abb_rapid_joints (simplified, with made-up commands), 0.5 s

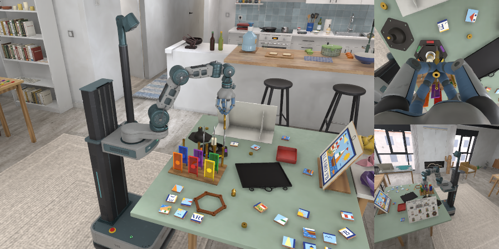R joints -15 -23 21 75 7 84 90, 555 289 1076, 0 -1 -100, 52 -85 1, 9, tips 0 -13 156, 13 0 157, 0 14 157, -15 0 157. Torso joints 587. Base. Camera 950 -1283 1801, -34 82 -45, 92 38 0
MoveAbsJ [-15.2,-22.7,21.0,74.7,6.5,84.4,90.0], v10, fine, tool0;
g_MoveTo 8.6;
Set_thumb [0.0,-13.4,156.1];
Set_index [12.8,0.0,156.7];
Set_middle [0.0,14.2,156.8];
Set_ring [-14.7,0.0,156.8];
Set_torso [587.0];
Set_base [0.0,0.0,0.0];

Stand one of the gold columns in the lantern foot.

MoveAbsJ [-15.4,-23.1,22.5,75.8,8.2,82.2,88.8], v20, fine, tool0;
g_MoveTo 0.0;
Set_thumb [0.0,-1.7,149.9];
Set_index [-8.1,1.0,143.9];
Set_middle [0.0,-7.7,143.8];
Set_ring [6.3,1.0,143.8];
Set_base [0.1,0.0,0.0];
